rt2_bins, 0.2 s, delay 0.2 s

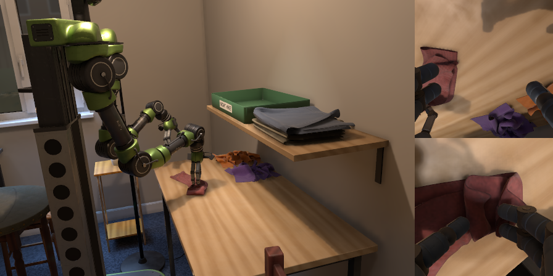R 427 74 44, -10 -37 -92, -25 -89 38, 29, tips 0 -24 145, 12 23 146, -12 23 146. L 356 397 140, 24 -26 -94, 69 73 -2, 90, tips 0 54 145, 12 -54 146, -12 -53 147. Base. Camera 322 -1433 670, 11 96 -27, 99 -13 -6

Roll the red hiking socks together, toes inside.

0 127 125 137 140 125 128 195 128 128 128 128 128 128 128 128 128 128 128 128 128 128 128 73 128 128 128 128 128 128 128 128 128 128 128 128
